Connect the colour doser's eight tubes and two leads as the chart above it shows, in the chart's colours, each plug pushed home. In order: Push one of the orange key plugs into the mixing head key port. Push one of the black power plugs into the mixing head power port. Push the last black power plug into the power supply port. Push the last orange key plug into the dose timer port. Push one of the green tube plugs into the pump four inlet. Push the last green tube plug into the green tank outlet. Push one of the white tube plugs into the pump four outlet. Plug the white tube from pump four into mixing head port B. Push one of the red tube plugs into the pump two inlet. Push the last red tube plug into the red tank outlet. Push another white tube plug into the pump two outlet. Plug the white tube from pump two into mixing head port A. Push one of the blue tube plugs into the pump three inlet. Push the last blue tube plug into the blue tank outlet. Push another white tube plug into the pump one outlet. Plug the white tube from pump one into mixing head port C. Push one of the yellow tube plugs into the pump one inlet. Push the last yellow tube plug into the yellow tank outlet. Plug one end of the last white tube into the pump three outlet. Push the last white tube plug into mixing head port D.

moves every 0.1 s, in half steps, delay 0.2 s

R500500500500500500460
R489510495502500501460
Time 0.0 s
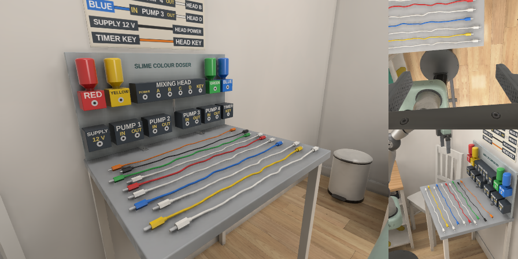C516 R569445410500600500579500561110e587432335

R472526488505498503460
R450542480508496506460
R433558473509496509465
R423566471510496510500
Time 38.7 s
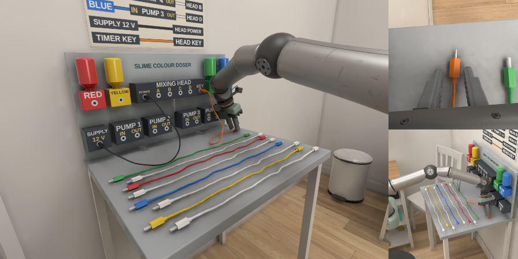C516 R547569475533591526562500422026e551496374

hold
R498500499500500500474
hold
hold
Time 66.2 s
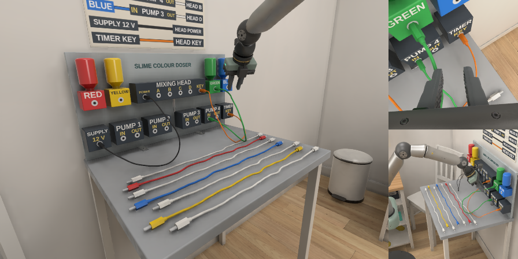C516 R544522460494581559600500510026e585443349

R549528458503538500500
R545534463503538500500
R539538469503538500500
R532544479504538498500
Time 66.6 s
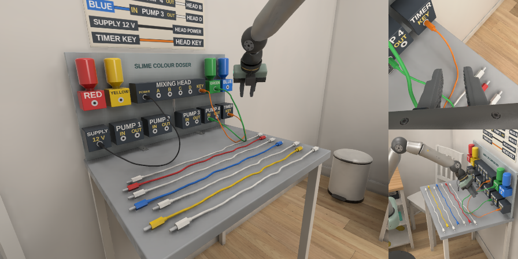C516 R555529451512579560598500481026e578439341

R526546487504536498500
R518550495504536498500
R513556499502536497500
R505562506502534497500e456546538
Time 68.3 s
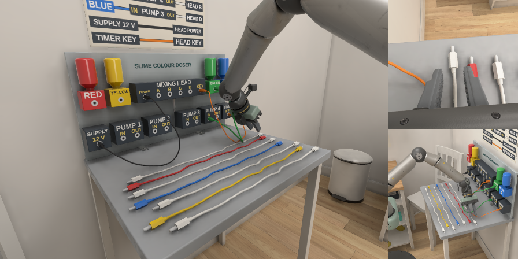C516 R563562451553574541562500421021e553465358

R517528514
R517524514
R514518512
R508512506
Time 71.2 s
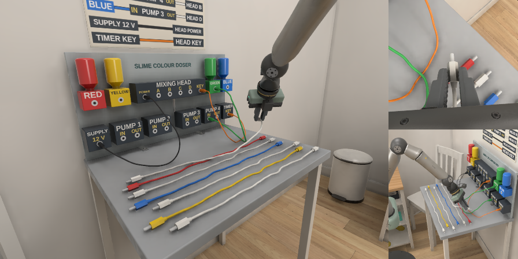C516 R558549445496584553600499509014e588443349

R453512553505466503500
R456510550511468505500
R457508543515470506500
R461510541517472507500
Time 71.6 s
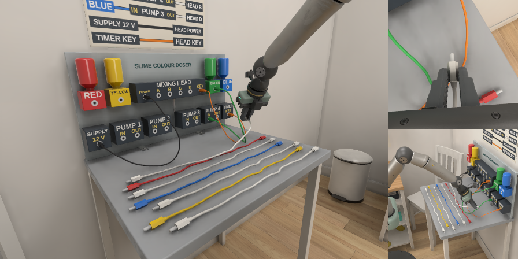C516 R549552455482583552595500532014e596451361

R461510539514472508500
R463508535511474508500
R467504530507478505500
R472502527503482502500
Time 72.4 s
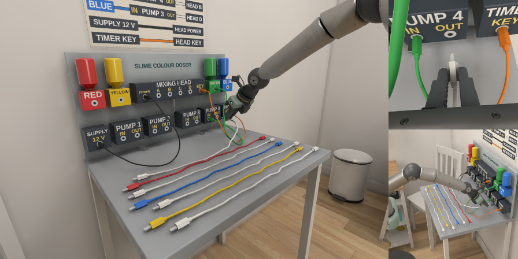C516 R535554469459574553579500561014e607467374

hold
hold
hold
R490500515498500499500e501518513
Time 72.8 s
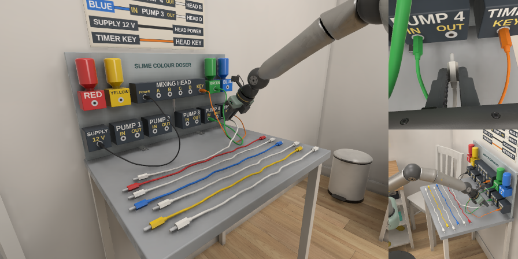C516 R535554469459574553579500561014e607467374

R479502530497500498500
R478502531497502498500
R480498525
R482498522
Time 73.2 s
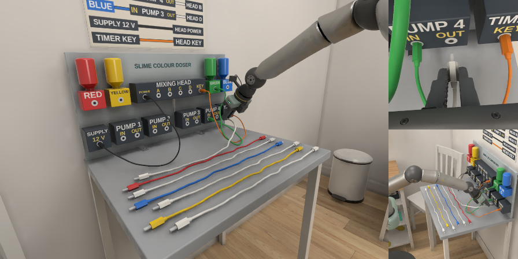C516 R533554473460576552579500561014e605472377

R486500520
R483500520
R483500520
R486502520
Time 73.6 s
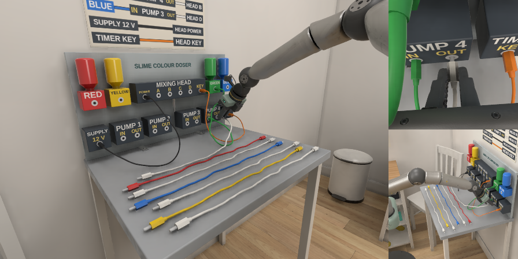C516 R529554477461577551579500561014e602476380

R492500511
R498500503
R502500497
R503500495
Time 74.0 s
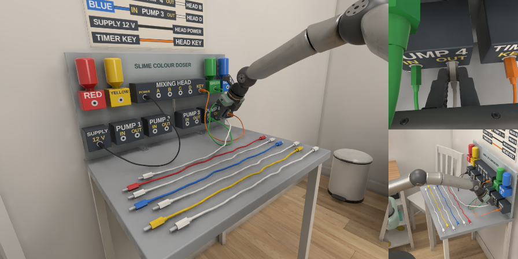C516 R529554478461577551580500561014e602477380

R503500495
hold
hold
R503500495498500499512
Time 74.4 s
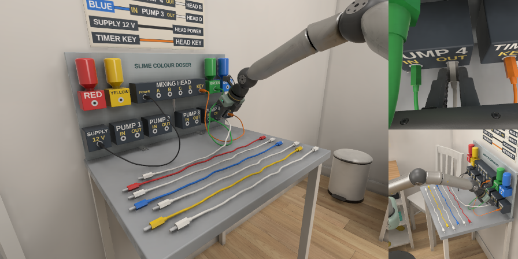C516 R529554478460576552580500561014e602476380

hold
hold
R500500500
R500498500
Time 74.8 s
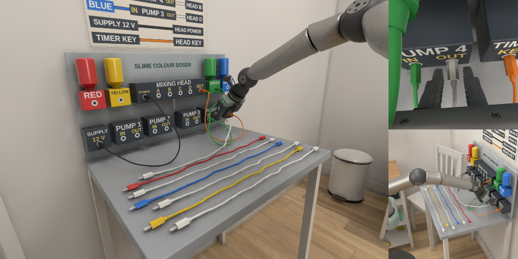C516 R529554477461576552580500561026e602476379

R507486490500496500500
R516468477500488500500
R533450460498482499500
R546444444497478498500
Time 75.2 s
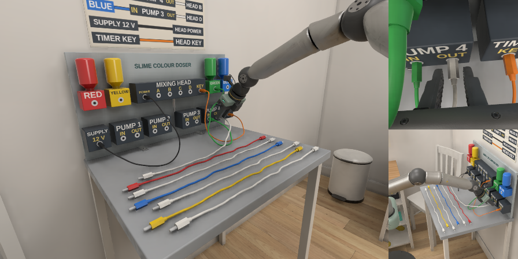C516 R530552476459576551578500563026e606474378

R551440433498474499500e594476463
R553442427498472499500e597482458
R548444421497472498500e588482454
R535446412497470498500
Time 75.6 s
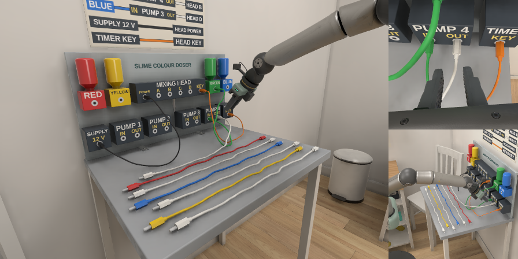C516 R540539463452577542566500575026e626467369

R509452406497470498500
R483460403498470499500
R456476406498470499500
R440488412497470498500
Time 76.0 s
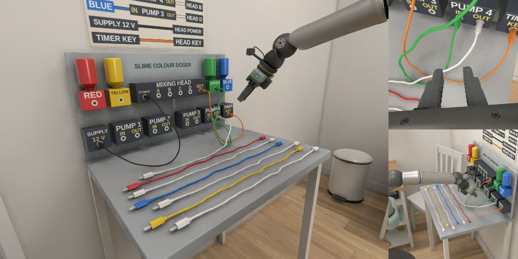C516 R545528443446578530548500588026e638462360

R425498416497470498500e486500510
R421504421500472497500e477504518
R418508426500474497500
R415510426498472499500
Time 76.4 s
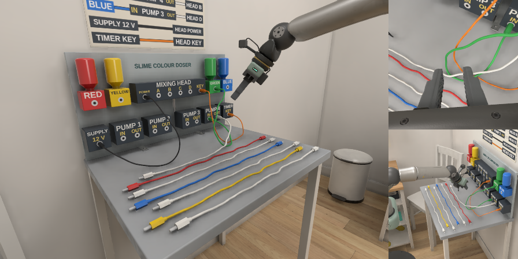C516 R531526424442580517528500596026e635461361

R416512429498472499500
R417512430500474497500
R418510428500474497500
R420510429500474497500e443516529
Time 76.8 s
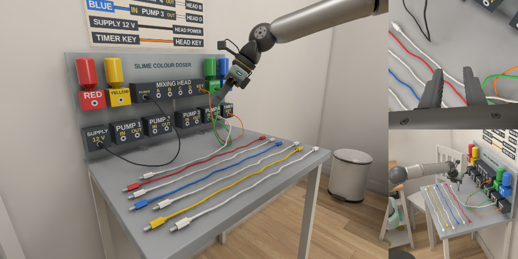C516 R512528408441581504507500600026e624462366

R419512431500474497500e438520530
R417512430500472500500
R419520434501472498500
R423532439500472497500
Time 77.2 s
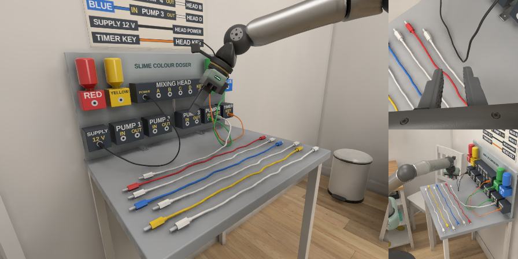C516 R491531390443582491484500599026e610466372

R432550450500470497500
R446570465501470498500
R461584483501474498500
R475588494501476498500e458572532
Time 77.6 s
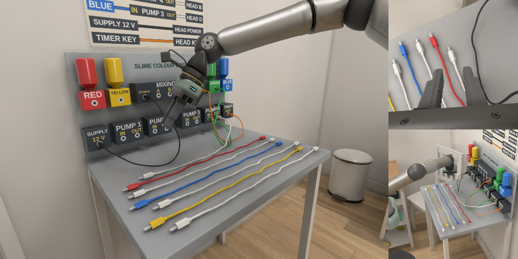C516 R478540380448583480464501593026e594475379

R483578500501480498500e472568527
R487562501500486500500e479550517
R494536501502492501500e487526508
hold
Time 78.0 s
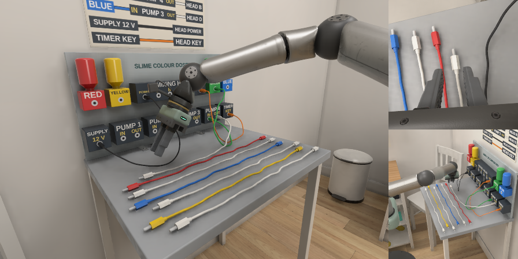C516 R472558379453584472449501586026e586489385

R501500498
hold
R500500500500500500496
R496510499
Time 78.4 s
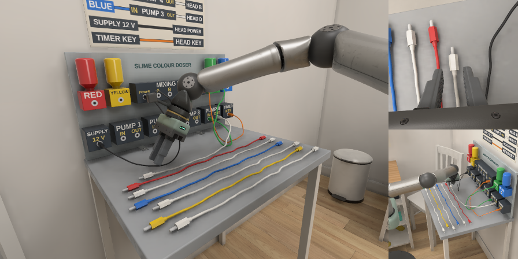C516 R472561378454584471447500585026e586490385

R488522496500498500500
R483530493
R482532490500498500500
R484528489
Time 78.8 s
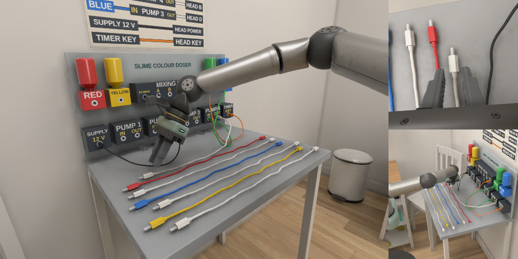C516 R470564378454584471446500584022e583492385

R487524491
R492514494
hold
hold
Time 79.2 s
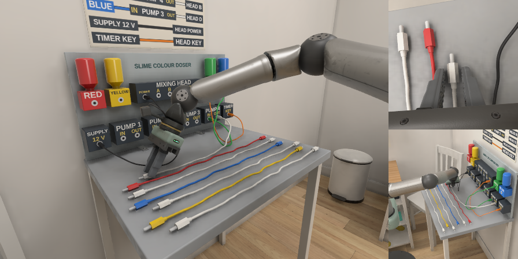C516 R467570376454584470445500584022e580495385

R500500500500500500479
hold
hold
hold
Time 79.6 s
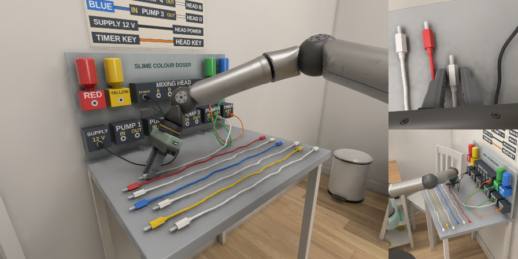C516 R466570376454584470445500584014e580495385

R502492501500502500500
R503472502500510500500
R510450502500518500500
R526438501500526500500
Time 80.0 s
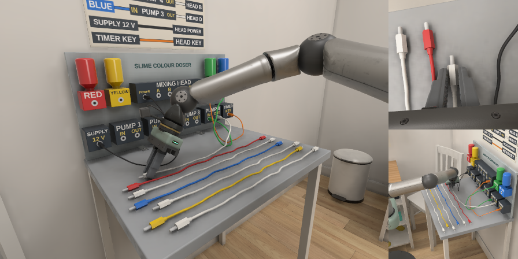C516 R467566376453584473450500587013e581492385

R547438499500532500500e554416472
R572448494498534499500e571412464
R586456492498536499500e576406451
R583456492500536500500
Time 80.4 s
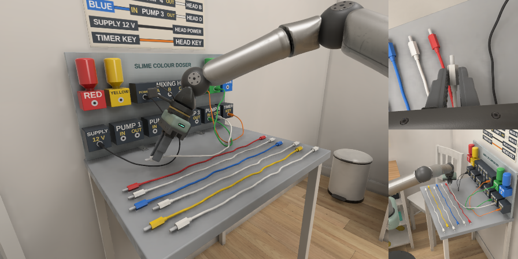C516 R477554376448584483470500595013e592474378

R573450500500534500500
R559440510498534499500
R546430518498534499500
R531424526500534500500
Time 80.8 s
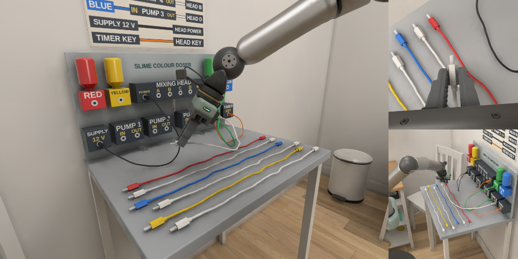C516 R495541376445584500501500600013e606454363

R517422539500536500500
R508432552500536500500
R501448564500536500500
R497464578500536500500
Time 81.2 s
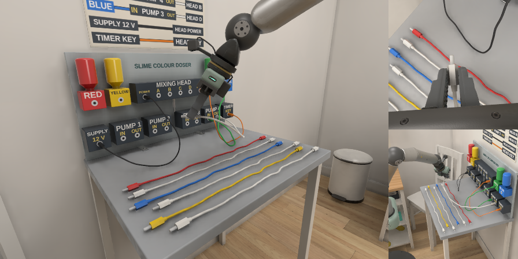C516 R499527384447584513524500597013e608442348

R493476588501534498500e464496499
R492488595501534498500e459506513
R488494597500536500500e453512518
R484496596502536501500e449516521
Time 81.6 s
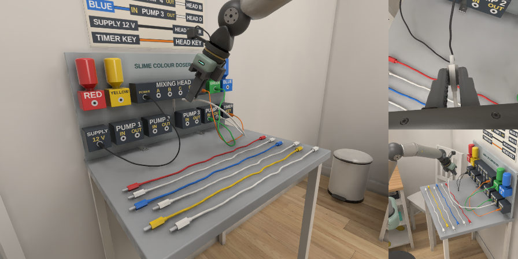C516 R497521406454584528552501585013e600441348

R479500590503534500500e444520524
R470504581501532498500
R464506570500530500500
R465508554502524501500
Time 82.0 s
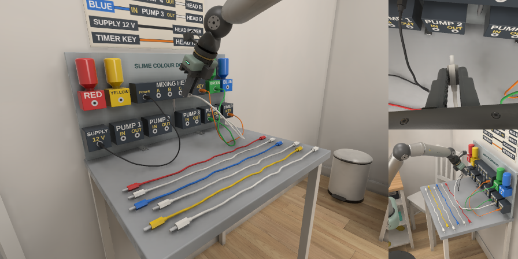C516 R493520423462584538570500571013e588446354

R474506538503516500500
R486504517
R495502504500502500500
hold
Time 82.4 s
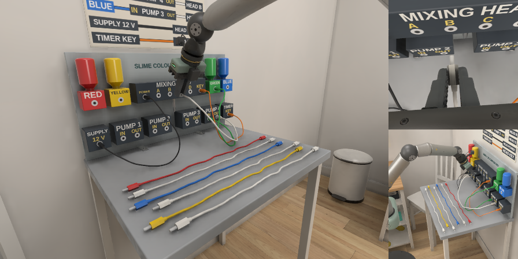C516 R487522431467584543579500561013e579450357

hold
hold
R499500502
R490502518
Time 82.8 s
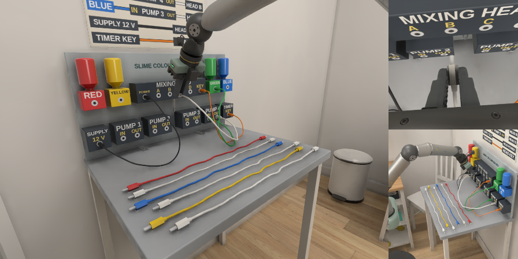C516 R487522431467584543579500561013e579450357

R480502532
R476504534500502500500
R476500527
R481498523
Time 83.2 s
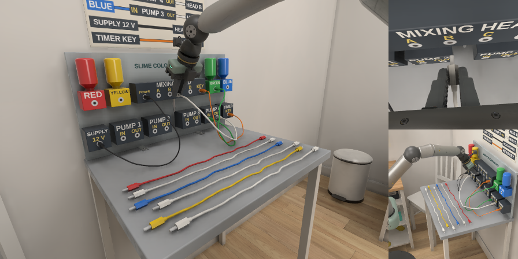C516 R484522437467584543579500561013e576455361

R485500521
R484502523
R485502521
R486502520
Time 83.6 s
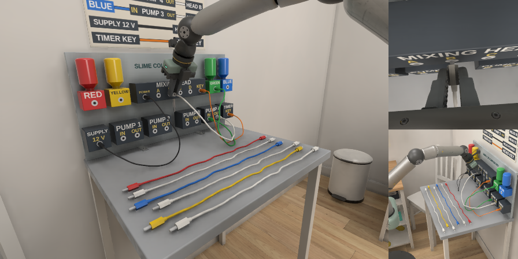C516 R480522441468585542580500561013e572459363

hold
R497500505
R504500498
R505500496
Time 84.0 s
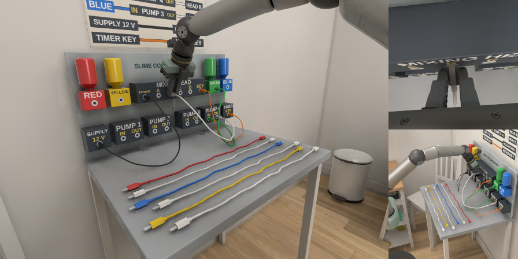C516 R480522441468585542580500561013e571460364

hold
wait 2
R504500498500500500513
hold
hold
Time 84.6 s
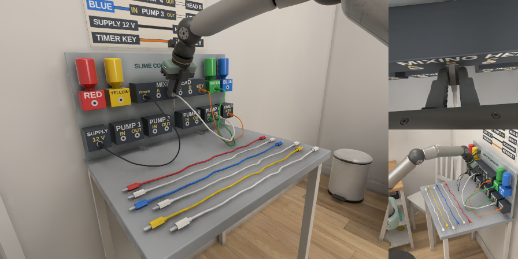C516 R480522441466584543579500561013e572459363

hold
R500500497
R506486492500492500500
R511470484500484500500e532488500
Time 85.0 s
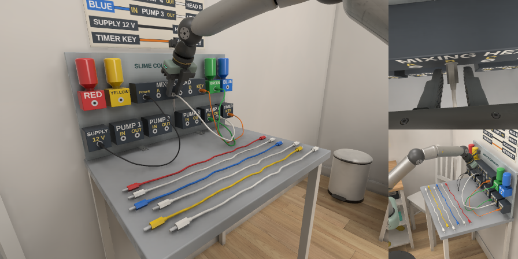C516 R480522441467584543580500561026e572459363

R512468465500476500500e543482498
R506480446500468500500
R498498430500464500500
R490518420500462500500
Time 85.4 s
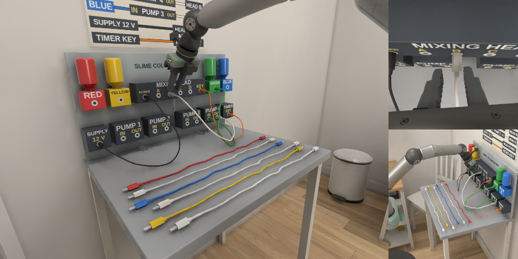C516 R482516433459584537567500574026e581455362

R485526414500462503500
R486526415500462503500
R486528415500462500500
R486528415500462500500e525514517
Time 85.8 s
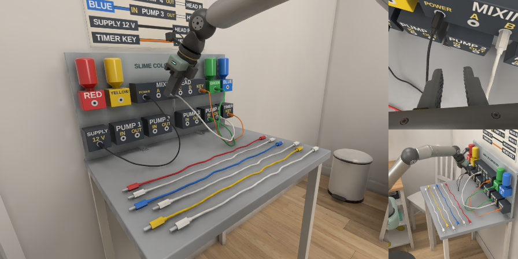C516 R480521415449583524543500590026e588452361

R485528414499462502500e522518520
R486528415499462502500e515520520
R485528414499462502500
R485528414499462502500
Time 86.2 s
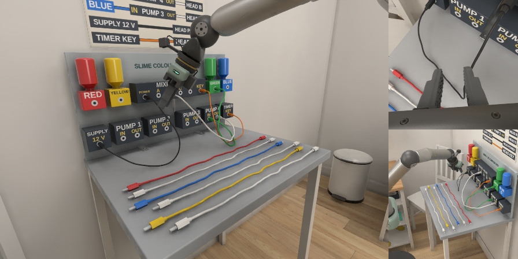C516 R476527396444582509515499599026e592455364

R485528416499462502500
R486530419499462502500
R485538431500462500500
R484544443500462500500
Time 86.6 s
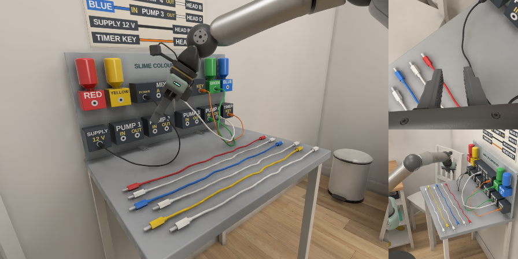C516 R472534375443582490482500598026e593461369

R484552457499464502500
R483560471499466502500
R480570483497466500500
R482576495497466500500e469594541
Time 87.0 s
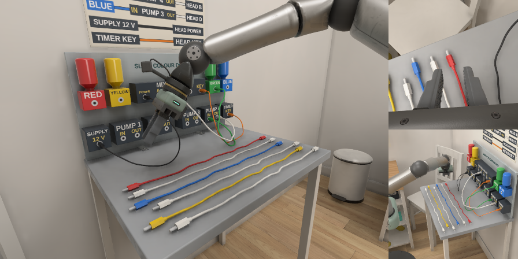C516 R469545367447581476459500591026e588474378

R486568500500472500500e471582531
R488552499500478500500
R493530500500488500500
R499512502500496500500
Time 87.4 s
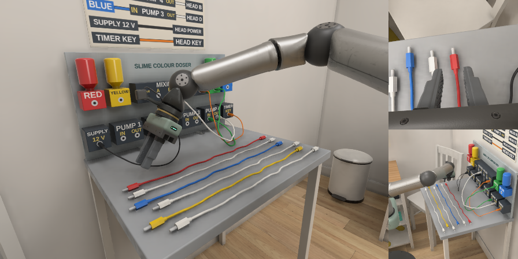C516 R466559366453581464440500580026e581492385

R500500500
hold
hold
hold
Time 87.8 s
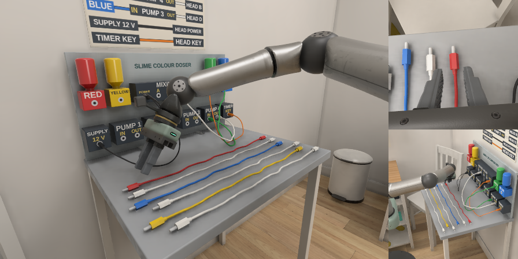C516 R465561366454581463438500579026e580493385

R492512497
R484524491
R481530489
R482530487
R484528489
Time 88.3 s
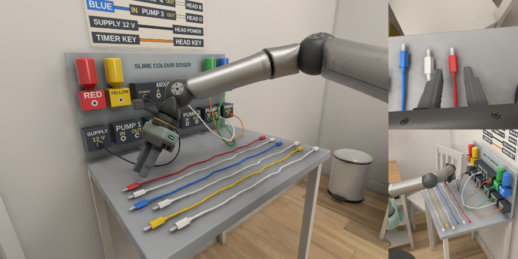C516 R463564365454581463438501579026e577495385

R487522491
R495512494
hold
hold
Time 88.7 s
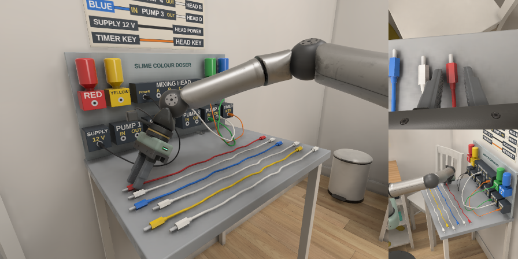C516 R460570363454581463438501579026e574497385

hold
R500500500500502500474
hold
hold
hold
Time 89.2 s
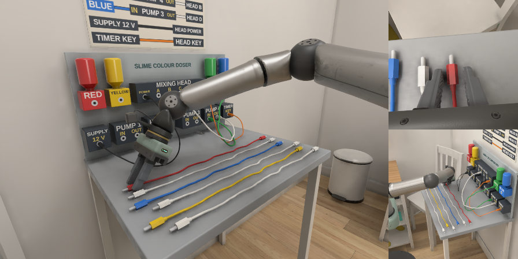C516 R460570363454581464439500579014e574497385

R502488501500504500500
R502468501500510500500
R505442503500518500500
R511418505500528500500e530420477
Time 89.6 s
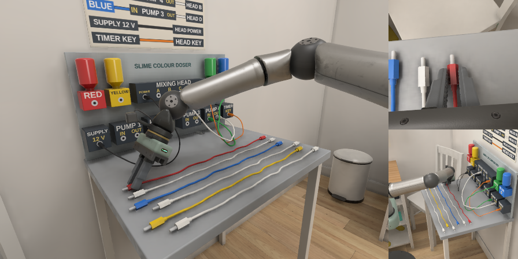C516 R460568363453581465441500581014e575494384

R521404505500534500500e542406468
R530404506500534500500
R539408507500534500500
R545412509500534500500
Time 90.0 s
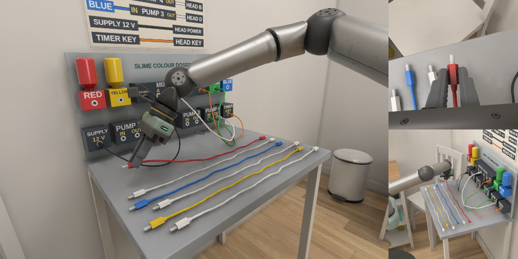C516 R463549364446581476460500592014e583474377

R550422516500534500500
R555436526500534500500
R559452538500534500500
R565466550498534499500
